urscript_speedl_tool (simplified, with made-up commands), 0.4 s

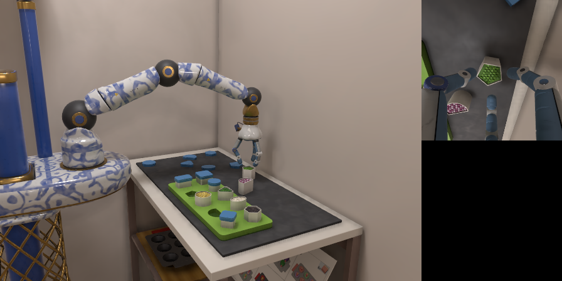R 153 456 1357, 0 100 0, 100 0 1, 55, tips 0 -36 147, 31 18 147, -31 18 147. Base. Camera 542, 0 27 96, 100 0 0

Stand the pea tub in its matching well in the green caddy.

speedl(in_tool([-0.003, 0.000, 0.060, 0.00, 0.00, 0.00]), a=5)
rq_move(155)
set_thumb([0.000, 0.000, 0.000])
set_index([0.000, 0.000, 0.000])
set_middle([0.000, 0.000, 0.000])
set_base([0.000, 0.000, 0.000])
